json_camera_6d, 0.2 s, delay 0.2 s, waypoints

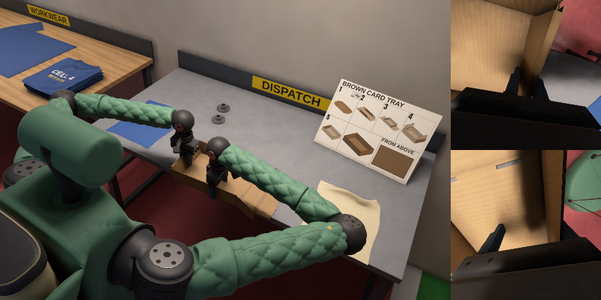R -26 147 1419, -1 73 69, -46 61 -65, 91. L -162 48 1512, 0 76 65, -88 -31 36, 23. Base. Camera 1054, 2 -76 -65
{"right": {"position": [-0.026, 0.147, 1.419], "rotation": [0.888, 0.320, -0.330, -0.459, 0.608, -0.648], "gripper": 0.091}, "left": {"position": [-0.162, 0.048, 1.512], "rotation": [-0.478, 0.571, -0.667, -0.878, -0.314, 0.361], "gripper": 0.023}, "base": [0.000, 0.000, 0.000]}

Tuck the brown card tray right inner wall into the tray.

{"right": {"position": [-0.024, 0.157, 1.425], "rotation": [0.881, 0.321, -0.348, -0.473, 0.568, -0.674], "gripper": 0.091}, "left": {"position": [-0.166, 0.046, 1.514], "rotation": [-0.487, 0.568, -0.663, -0.873, -0.331, 0.358], "gripper": 0.012}, "base": [0.000, 0.000, 0.000]}
